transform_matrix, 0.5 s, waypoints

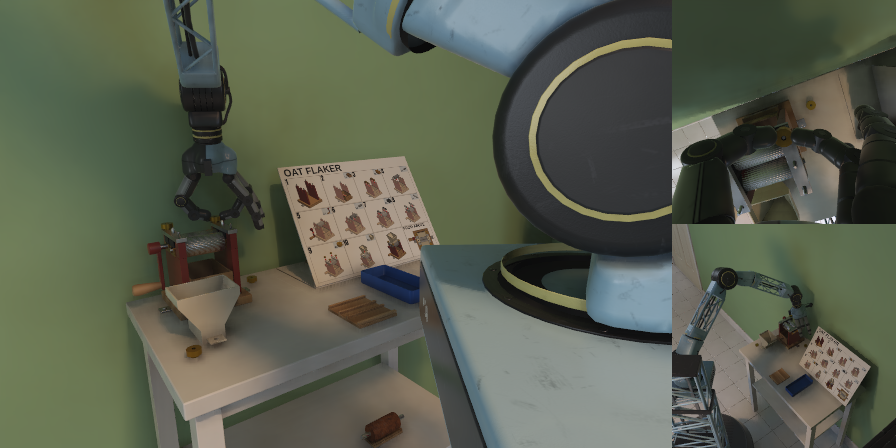R 575 -632 965, 7 -19 -98, -96 -28 -2, 16, tips 0 -21 157, 30 99 174, 0 18 160, -30 95 176. Base. Camera 216 295 1155, 9 -97 -22, -100 -9 -4
matrix: 0.273 -0.959 0.075 0.575 -0.941 -0.282 -0.187 -0.632 0.201 -0.019 -0.979 0.965; gripper: 0.016; thumb: 0.000 -0.021 0.157; index: 0.030 0.099 0.174; middle: 0.000 0.018 0.160; ring: -0.030 0.095 0.176
base: 0.000 0.000 0.000

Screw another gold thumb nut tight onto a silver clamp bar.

matrix: -0.174 -0.984 -0.029 0.573 -0.965 0.176 -0.193 -0.631 0.195 -0.006 -0.981 0.963; gripper: 0.002; thumb: 0.000 -0.006 0.148; index: 0.030 0.094 0.176; middle: 0.000 -0.008 0.143
base: 0.000 0.000 -0.001
